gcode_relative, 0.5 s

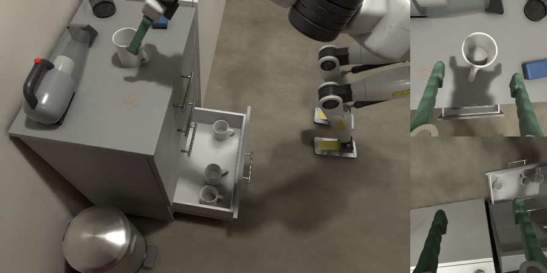R 522 18 899, -2 0 -100, 0 100 0, 124. L 859 350 928, 49 -9 -87, -17 -98 1, 124. Camera 568 977 1521, 9 -48 -87, -98 -17 -1

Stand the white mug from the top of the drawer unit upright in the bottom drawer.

T1 G91 G1 X0.0 Y-0.1 Z0.0
T2 G91 G1 X25.1 Y1.1 Z3.1 A-0.2 B-0.4 C-1.8 S123.8
